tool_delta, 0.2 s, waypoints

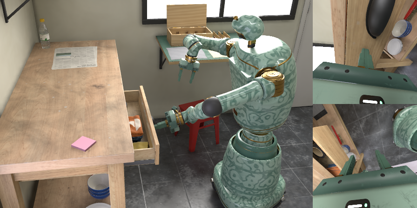R 180 824 1751, -20 97 -10, 98 21 4, 60. L 5 961 1451, -94 28 -17, 28 96 4, 0. Base. Camera 1737, 1 49 87, 100 -1 0

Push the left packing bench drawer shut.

R500500500500500500500 L500496520503500500500 B500500500
